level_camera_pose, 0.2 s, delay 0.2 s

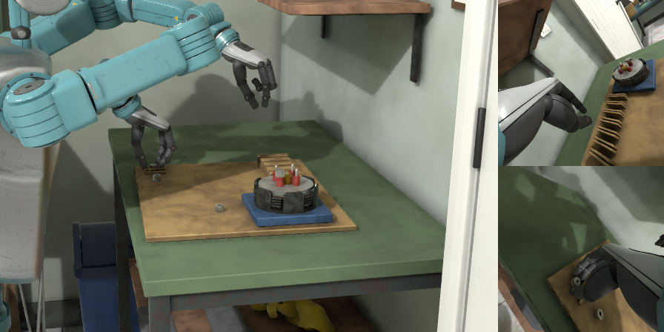R -208 530 1761, 0 100 0, 87 0 49, 21, tips 14 29 124, 24 65 125, 7 65 125. L 27 386 1732, 22 97 -13, -83 26 49, 1, tips 16 -35 124, 16 -59 125, 7 -43 74. Base. Camera 561, 0 29 96, 100 -1 0
R448632690500600500587500549021t500500500i500500500m500500500 L507596683522597487417526549001t500500500i500500500m500500500 B500500500

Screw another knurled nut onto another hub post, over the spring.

R448634690500600500587500549021m499499500 L507597683522597487417526549001t500501500
